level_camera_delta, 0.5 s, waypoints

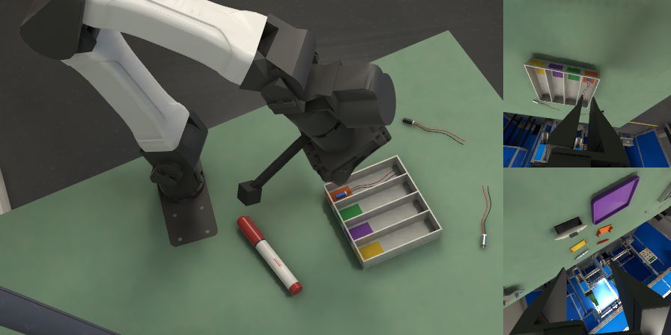R 163 835 27, 49 63 60, -44 -41 80, 75. L -7 887 543, 36 92 14, -36 -1 93, 15. Camera 953, -12 84 53, 99 14 0

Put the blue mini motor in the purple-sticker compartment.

L502549501501501500501
